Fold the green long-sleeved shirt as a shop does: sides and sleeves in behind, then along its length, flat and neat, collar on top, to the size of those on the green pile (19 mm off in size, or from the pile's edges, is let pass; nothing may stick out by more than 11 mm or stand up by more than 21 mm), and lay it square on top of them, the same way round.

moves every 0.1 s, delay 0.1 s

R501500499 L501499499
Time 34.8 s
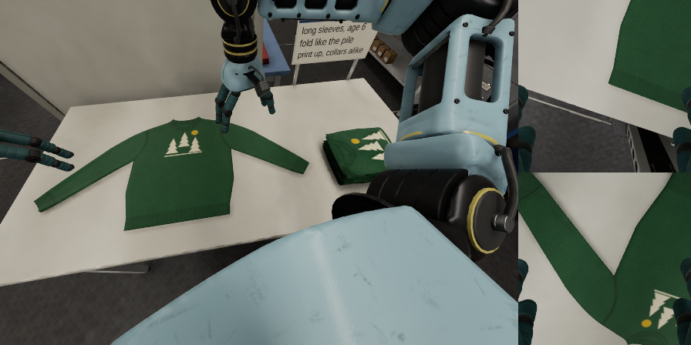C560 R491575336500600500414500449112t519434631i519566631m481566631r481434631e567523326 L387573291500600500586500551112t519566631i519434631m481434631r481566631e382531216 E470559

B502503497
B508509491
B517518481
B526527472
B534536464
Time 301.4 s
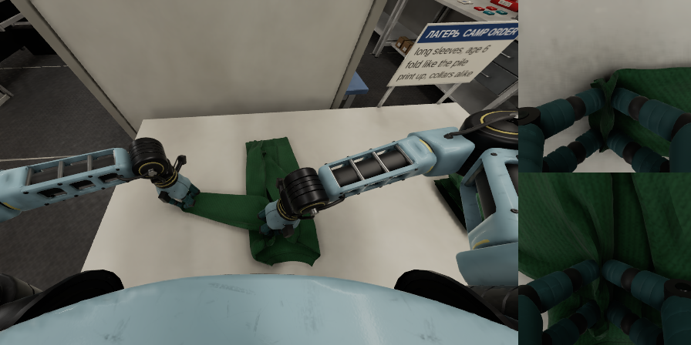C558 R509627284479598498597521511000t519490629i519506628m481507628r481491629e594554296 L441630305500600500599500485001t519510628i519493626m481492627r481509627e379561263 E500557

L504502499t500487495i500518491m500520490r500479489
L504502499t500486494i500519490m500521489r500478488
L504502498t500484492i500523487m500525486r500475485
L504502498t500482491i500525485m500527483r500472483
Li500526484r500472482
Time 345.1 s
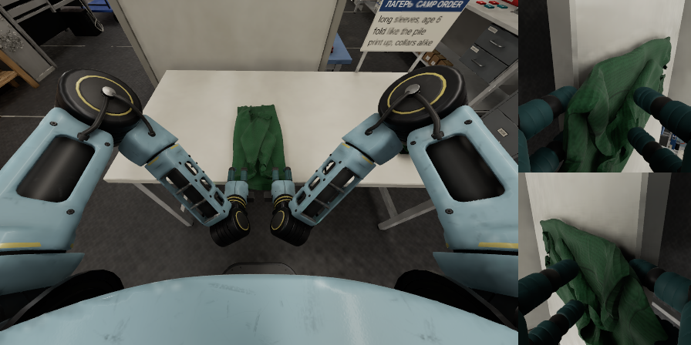C558 R517626323499550587501587450031t519475630i519522629m481523629r481477629e562544305 L484626323499550587499413550040t518529630i519473630m481473630r481527630e438545304 E500557

R500502497t500505499i500494499m500494499r500506499 L500503498t500497501i500499501m500500501r500501501
R500503497t500499501i500501501m500500501r500500501 L500502498t500495499i500507499m500507499r500493499
R500503497t500504499i500495499m500495499r500506499 L500502497t500497500i500500501m500501501r500500501
Rt500500501i500501501m500500501r500500501 L500502497t500495499i500508499m500508499r500492499
R500502497t500507499i500491498m500491498r500509498 L500502497t500497501i500501501m500501501r500499501
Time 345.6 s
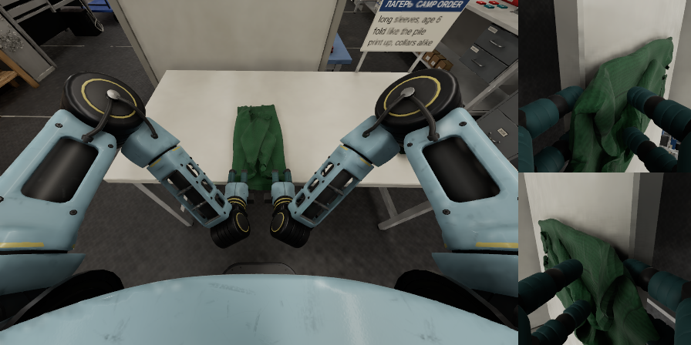C558 R517627323499550587501587450027t519476630i519520630m481519630r481481630e561545305 L484627322499550587499413550029t518524630i519478630m481478630r481522630e439546304 E500557

R500502497t500502502i500500502m500500502r500499502 L500502497t500495499i500508498m500508498r500492498
R500503497t500503501 L500503497t500497501i500501501m500501501r500499501
Rt500502501i500500502m500501502r500499502 Lt500496499i500508498m500508498r500492498
R500502498t500501500i500499500m500499500r500501500 L500503497t500489496i500517493m500517493r500483493
R500502498t500507497i500490496m500489496r500511496 Lt500496501i500503501m500503501r500497501
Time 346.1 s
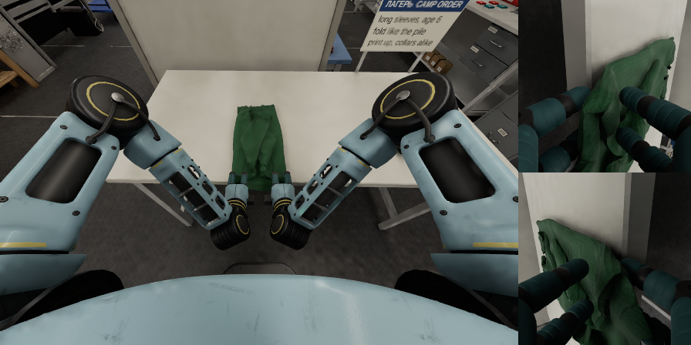C558 R517628322499550587501587450020t519481631i519517631m481517631r481483631e561546305 L484628322499550587499413550019t518518631i519483630m481484630r481517630e439547304 E500557

R500503497t500505500i500497500m500496500r500503500 L500502497t500498501
R500503497i500497501m500496501r500504501 L500502497t500501502i500497504m500493503r500507503
R500503497i500499502 L500503497i500499501m500499501r500501501
R500502497t500503501i500497501m500497501r500503501 Lt500492497i500512495m500512495r500488495
R500502497t500505500i500496500m500495500r500505500 L500503497t500496500i500504500m500504500r500496500
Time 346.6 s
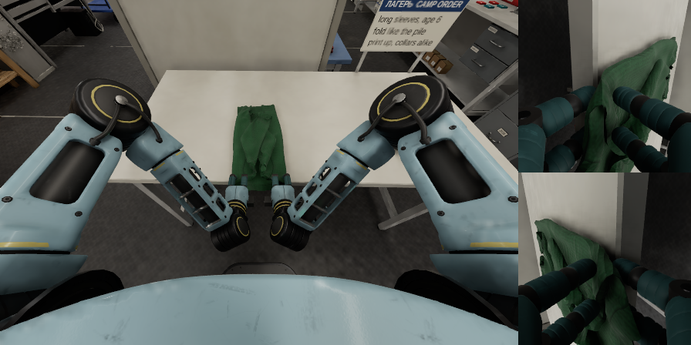C558 R517629321499550587501587450009t519487631i519512631m481512631r481488631e560548305 L484629321499550587499413550009t518514631i519488631m481486631r481514631e440549304 E500557

R500502498t500505500i500495500m500494500r500506500 Li500503501m500503501r500497501
Rt500506500i500495500m500494500r500506500 Lt500501500i500500501m500500501r500500501
Rt500505500i500495500m500494500r500506500 Lt500489495i500516492m500516492r500484492
Rt500506500i500494500m500492499r500508499 L500500499t500480489i500529481m500529482r500471482
Rt500507499i500492499m500491498r500504498 Lt500476487i500533477m500534477r500466477
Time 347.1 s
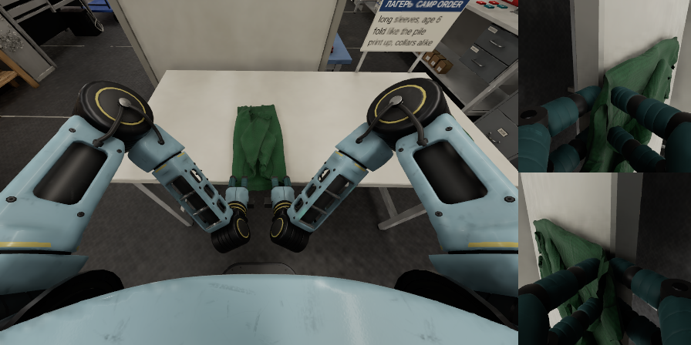C558 R517630321499550587501587450002t519492632i519510632m481509633r481491633e560549305 L484630320499550587499413550002t518511630i519493630m481491630r481509630e440549304 E500557

Rt500504498i500493497m500492497r500508497 Li500532477m500533477r500467477
Rt500515493i500478489m500477488r500523488
Rt500523486i500466478m500465477r500536477
Rt500529482i500460470m500459469r500542469
Rt500528482r500542469
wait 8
R500497498499500500500 L500497498499500500500
R500494498498500500500 L500494498498500500500
R500490497497500500500 L500490497497500500500
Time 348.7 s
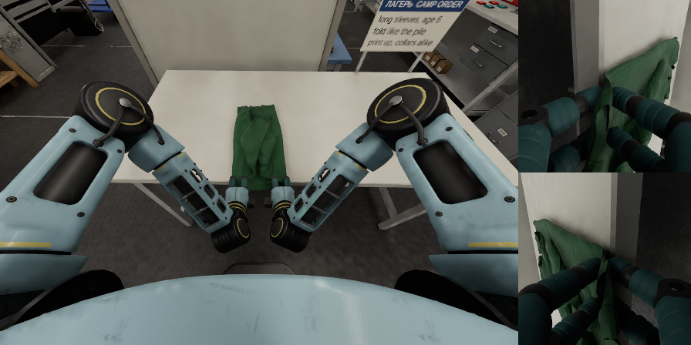C558 R517630321499550587501587450000t519493632i519508633m481507633r481491633e560548305 L484630320499550587499413550000t518510630i519493630m481492630r481508630e440549304 E500557

R500487496497500500500 L500487496496500500500
R501485495496500500500 L499485496496500500500e491483499
R501484495495500500500 L499484495495500500500e491482498
R501483494494500500500 L499483495494500500500
R501482493493500500500 L500482493493500500500
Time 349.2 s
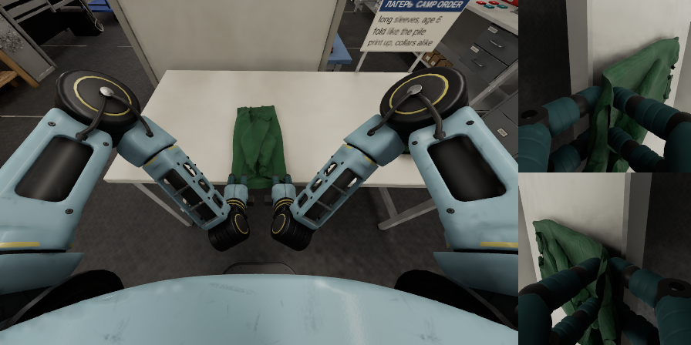C558 R517626319499554584501584446000t519493632i519508633m481507633r481491633e563544305 L484626319499554584499416554000t518510630i519493630m481492630r481508630e437545304 E500557

R501481491492500500500 L499481491492500500500
R500480489492500500500 L500480489492500500500
R500481488491500500500e515480494 L500480488491500500500
R500481488491500500500e514480493 L500481488491500501500
R500483489492500500500 L499484488492500500500
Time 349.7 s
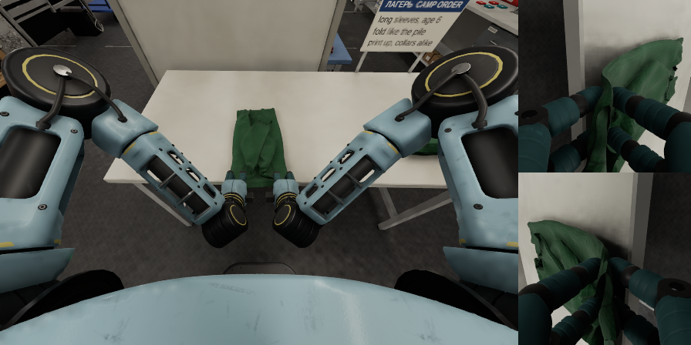C558 R517619316499563578501578437000t519493632i519508633m481507633r481491633e569537303 L484619316500563578499422563000t518510630i519493630m481492630r481508630e431538302 E500557

R500486490493500500500 L500487490494500500500
L500491493496500500500
hold
R500498498
hold
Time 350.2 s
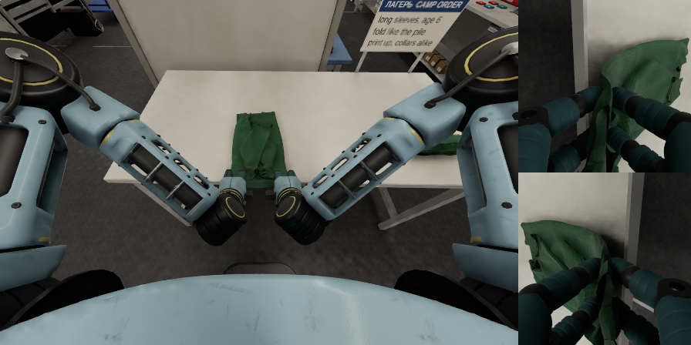C558 R517614313499569572501572431000t519493632i519508633m481507633r481491633e573532301 L484614313500569572499428569000t518510630i519493630m481492630r481508630e427534301 E500557

hold
hold
R500498498498500500500 L500498498497500500500
R500496497495500500500 L499496497495500500500
R499494496492500500500 L499494496492500500500
R499491494489500500500 L499491494489500500500
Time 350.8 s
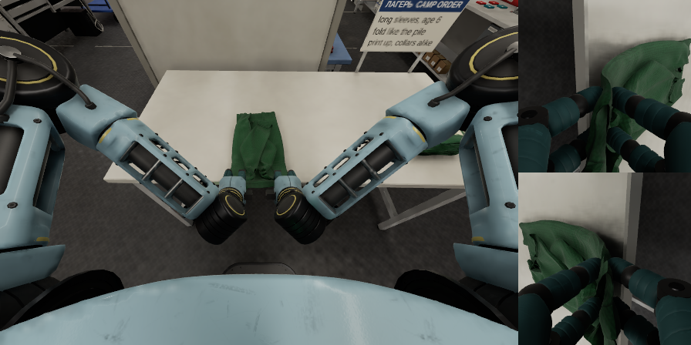C558 R517614313499571571501571429000t519493632i519508633m481507634r481492633e574531301 L483614312499571571499429571000t518510630i519493630m481492630r481508630e426533300 E500557

R498489493487500500500 L498489493487500500500e482487490
R498487492486500500500 L498487492486500500500
R498486491485500500500 L498486491485500500500
R498485491484500500500 L498485490484500500500
R498484490484500500500 L499484490484500500500
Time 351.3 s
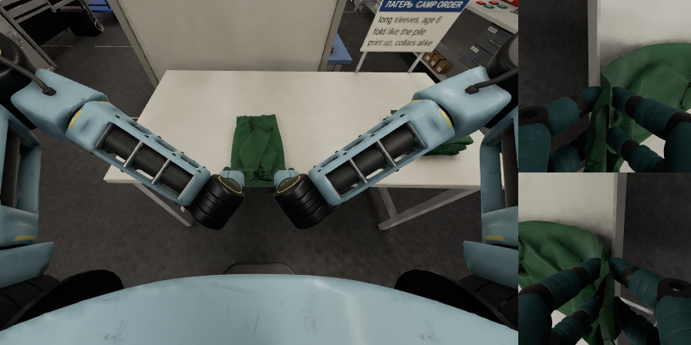C558 R517610310500581558501558419000t519493632i519509633m481507634r481492633e580528298 L483610310499581558499442581000t518509630i519493630m481492630r481508630e419529297 E500557

R498484490484500501500e515491490 L499484490484500499500
R498483490485500500500 L499483490485500499500
R498482489485500500500 L498482489485500500500
R498480488485500500500 L498480487485500500500
R498478487485500500500m500459468 L498479486484500500500
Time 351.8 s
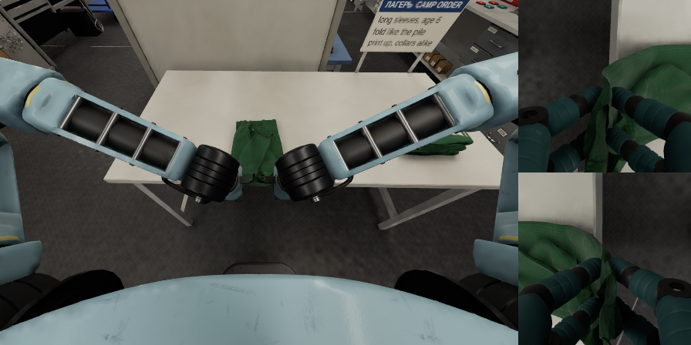C558 R516604306500592540501540408000t519493632i519509633m481508634r481492633e586525294 L482604306500592540499460592000t518509630i519493630m481492630r481508630e412526293 E500557

R498477485484500500500 L498477485484500500500
R498477485484500500500 L498477485485500500500
R498477485485500500500 L498477486486500500500
R499479486487500500500 L499479486487500500500
R499481488489500500500 L499481488488500500500
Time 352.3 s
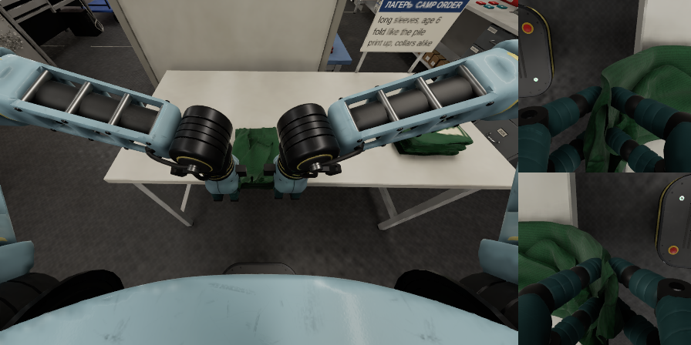C558 R515596301500598520501520402000t519493632i519509633m481508634r481492633e589523292 L481596300500598521499479598000t518509630i519493630m481491630r481508630e407525290 E500557

R499485490491500500500 L499484490490500500500
R499490493
L500494496
hold
hold
